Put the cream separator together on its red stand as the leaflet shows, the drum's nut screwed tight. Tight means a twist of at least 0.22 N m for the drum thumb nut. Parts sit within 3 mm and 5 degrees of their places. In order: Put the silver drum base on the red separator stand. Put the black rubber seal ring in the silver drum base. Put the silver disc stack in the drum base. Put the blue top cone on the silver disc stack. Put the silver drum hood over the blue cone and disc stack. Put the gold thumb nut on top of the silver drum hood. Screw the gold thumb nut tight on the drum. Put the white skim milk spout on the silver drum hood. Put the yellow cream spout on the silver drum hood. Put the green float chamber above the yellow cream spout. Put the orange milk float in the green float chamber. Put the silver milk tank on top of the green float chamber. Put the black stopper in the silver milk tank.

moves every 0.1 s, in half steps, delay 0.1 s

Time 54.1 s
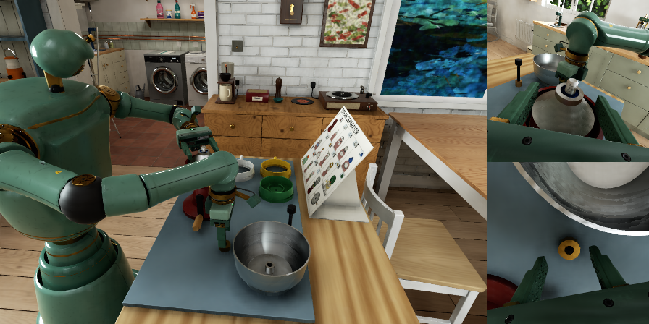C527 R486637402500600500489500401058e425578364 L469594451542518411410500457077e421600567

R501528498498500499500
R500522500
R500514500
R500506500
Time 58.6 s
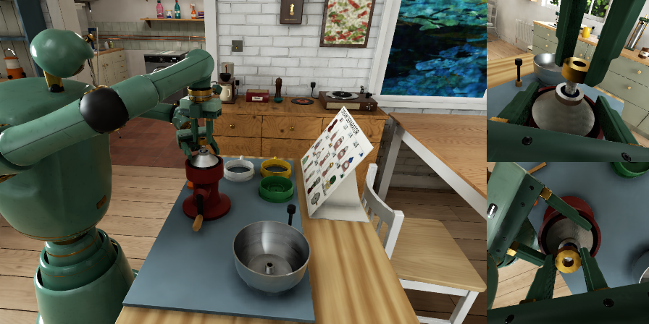C527 R469585452500600499596499472033e428542394 L469594451542518411410500457077e421599567

hold
hold
R501502498 L499502502
R502504497501500498500 L497504501
R502506497 L498506499
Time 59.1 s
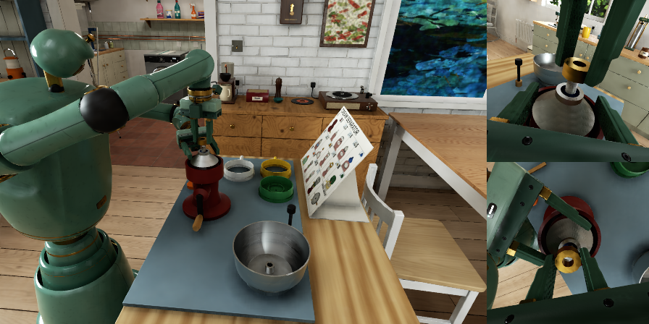C527 R469586452500600499596499472033e428543394 L469595452542518411410500457077e421599567

R501508498 L498506499
R500508500 L498508499
R498508499 L499508502
R498510499 L499508502
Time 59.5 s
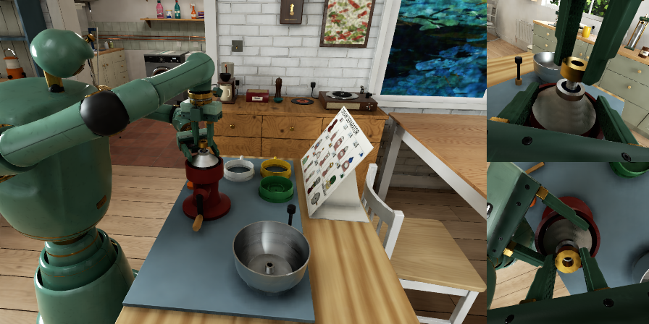C527 R469588452501600499596499472033e428544393 L469596451542517411410500457078e421600567

R498510499 L499510502
R499506502
hold
hold
